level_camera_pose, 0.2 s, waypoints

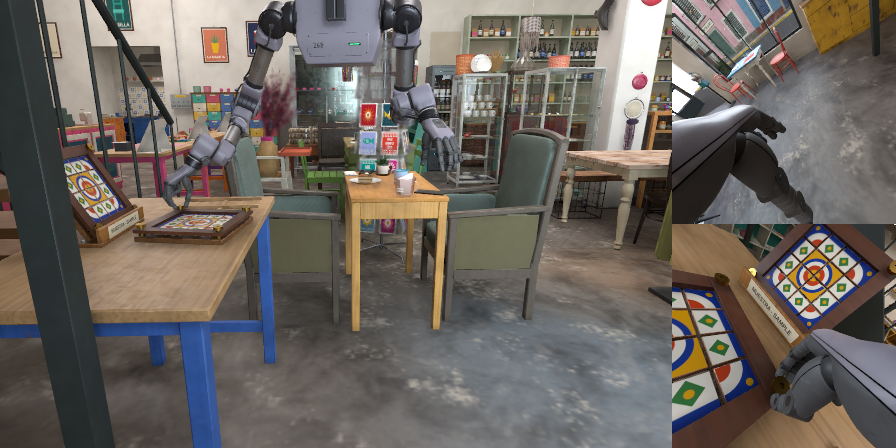R -539 328 1434, 1 100 0, -91 0 -41, 20, tips 14 27 124, 22 63 126, 5 62 126, -12 43 56, -28 40 51. L 292 179 1291, 0 100 0, -36 0 93, 96, tips 15 12 123, 26 -105 124, 5 -106 125, -16 -106 122, -40 -102 103. Base. Camera 1162, 0 27 96, 100 1 0
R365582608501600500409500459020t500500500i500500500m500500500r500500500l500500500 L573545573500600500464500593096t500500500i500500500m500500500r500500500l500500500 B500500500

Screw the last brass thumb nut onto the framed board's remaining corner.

R365582608500600500410500543006t502513497i499491497m500492497r500499500l500501500
